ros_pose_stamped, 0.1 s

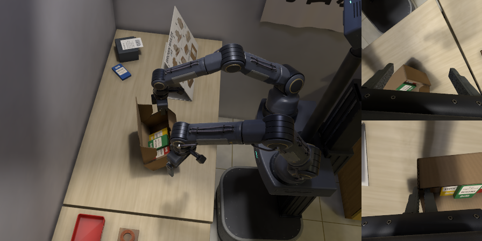R 601 -142 129, -7 -1 -100, -14 99 0, 9. L 513 194 254, -7 -8 -99, 66 75 -10, 110. Base. Camera 574 876 1485, -3 -58 -81, -100 -2 6
right_pose: {position: {x: 0.6012, y: -0.1418, z: 0.1288}, orientation: {x: 0.069, y: -0.997, z: 0.003, w: 0.035}}
right_gripper: {position: 0.0091}
left_pose: {position: {x: 0.5133, y: 0.1943, z: 0.2539}, orientation: {x: -0.354, y: -0.934, z: 0.049, w: 0.017}}
left_gripper: {position: 0.1100}
base: {forward: 0.0000, left: 0.0000, turn_left: 0.000}

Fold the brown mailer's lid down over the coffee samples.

right_pose: {position: {x: 0.5802, y: -0.1625, z: 0.1264}, orientation: {x: 0.072, y: -0.997, z: 0.000, w: 0.017}}
right_gripper: {position: 0.0069}
left_pose: {position: {x: 0.5136, y: 0.1942, z: 0.2536}, orientation: {x: -0.354, y: -0.934, z: 0.048, w: 0.017}}
base: {forward: 0.0001, left: -0.0002, turn_left: 0.000}
